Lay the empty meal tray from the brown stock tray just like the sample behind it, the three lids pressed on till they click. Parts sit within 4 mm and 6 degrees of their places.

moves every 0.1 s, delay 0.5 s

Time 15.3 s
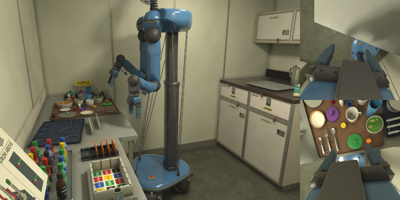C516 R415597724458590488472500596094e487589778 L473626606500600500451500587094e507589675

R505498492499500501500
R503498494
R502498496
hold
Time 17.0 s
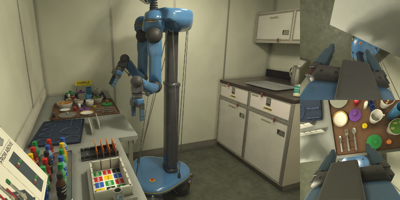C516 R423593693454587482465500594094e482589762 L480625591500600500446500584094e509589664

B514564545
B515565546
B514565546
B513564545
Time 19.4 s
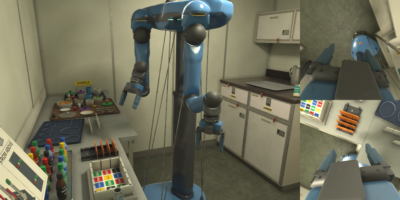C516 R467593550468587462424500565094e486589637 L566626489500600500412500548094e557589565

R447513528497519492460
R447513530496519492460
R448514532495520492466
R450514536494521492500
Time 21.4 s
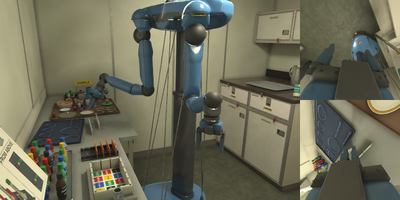C516 R394620632460583461544555571013e494589640 L566626489500600500412500548094e557589565

R502506534497508502500
R501505526498507502500
R500504520498505501500
R501502514499504501500
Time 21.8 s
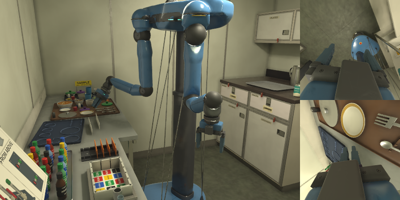C516 R394625660447575461558566548013e492589638 L566626489500600500412500548094e557589565

R501501509
R500501505500501500500
R500500502499501500500
R500500501
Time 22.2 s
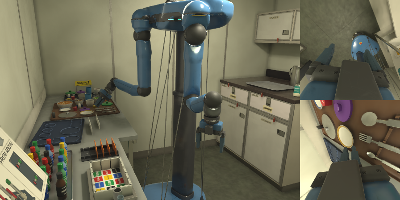C516 R395628672441572464561569539013e489589639 L566626489500600500412500548094e557589565

hold
hold
hold
R496505496
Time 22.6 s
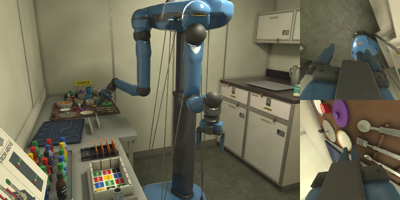C516 R395629677439571465562571535013e488589640 L566626489500600500412500548094e557589565

R491510493
R486515491
R484518491
R486517492
R490512494
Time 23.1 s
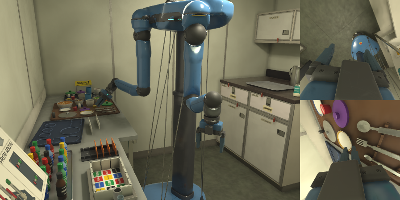C516 R395629677438571465562571535013e487589641 L566626489500600500412500548094e557589565

R495506497
R498502499
hold
R500500500
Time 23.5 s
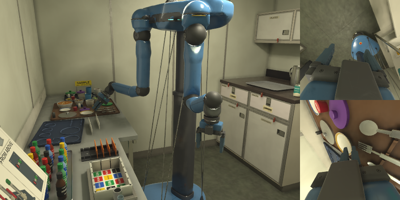C516 R389636673438571465562571535013e486589642 L566626489500600500412500548094e557589565

R500500500500500500496
hold
R500500500500500500496
R500500500500500500497
hold
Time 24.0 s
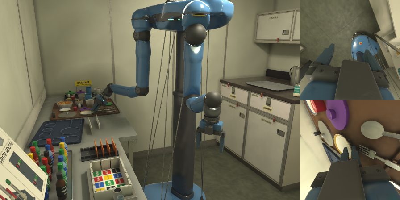C516 R387639672438571465562571535013e485589643 L566626489500600500412500548094e557589565

hold
R500500500500500500497
hold
R500500500
R500500500500500500504
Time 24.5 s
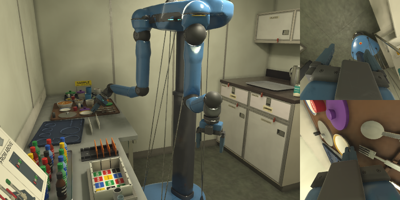C516 R387639672438571465562571535004e485589643 L566626489500600500412500548094e557589565

hold
hold
hold
hold
hold
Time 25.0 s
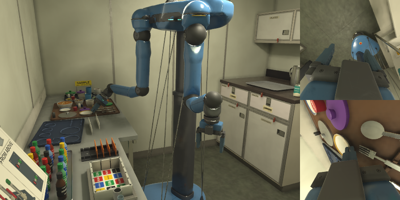C516 R387639672438570465561571534003e485589643 L566626489500600500412500548094e557589565

R500490499
R500479496501498499500
R498470485500494500500
R497467471499489501500
R497477458499483501500
R497492449499479501500
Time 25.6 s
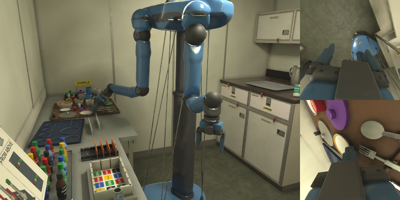C516 R387639672438570465561571534003e485589643 L566626489500600500412500548094e557589565

R496501445499478501500
R496503444499478501500
R496503445499478500500
R497504446499477500500
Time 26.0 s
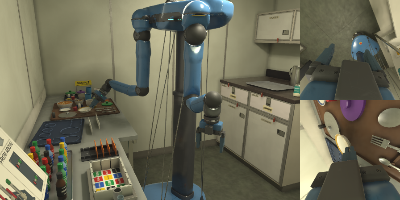C516 R386627665442571460558571540003e485589642 L566626489500600500412500548094e557589565

R497504446499477501500
R497504446499478501500
R498504446498478500500
R498504447498478500500
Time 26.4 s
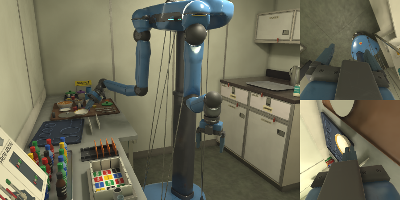C516 R384626642457570443542571556003e483589643 L566626489500600500412500548094e557589565

R497504447499478500500
R497504447499478500500
R497503448499478500500
R497503449499478500500
